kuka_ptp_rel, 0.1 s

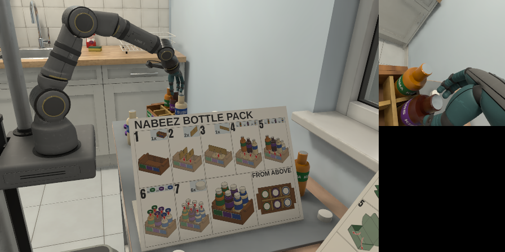R joints -19 20 0 96 31 34 -50, 517 220 170, 2 0 -100, 68 74 1, 42, tips 13 12 105, 18 66 105, 3 67 105. Torso joints 487. Base. Camera 219 -988 540, 26 88 -39, 96 -28 2

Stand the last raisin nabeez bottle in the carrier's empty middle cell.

PTP_REL {A1 0.44, A2 0.88, A3 -2.77, A4 -2.33, A5 0.91, A6 1.92, A7 -0.06}
GRIP(42.5)
